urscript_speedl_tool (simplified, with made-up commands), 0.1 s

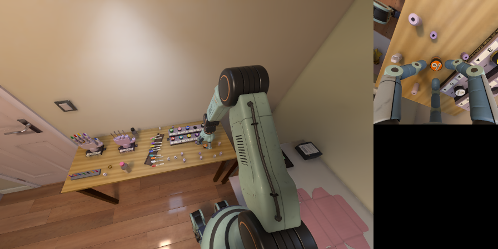R 131 765 455, 0 100 0, -28 0 96, 42, tips 0 -29 146, 25 14 146, -26 14 147. Base. Camera 1506, 0 77 63, 100 0 0

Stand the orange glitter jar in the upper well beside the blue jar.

speedl(in_tool([0.010, -0.002, 0.050, 0.00, 0.00, 0.00]), a=5)
rq_move(179)
set_thumb([0.000, 0.000, 0.000])
set_index([0.000, 0.000, 0.000])
set_middle([0.000, 0.000, 0.000])
set_base([0.000, 0.000, 0.00])
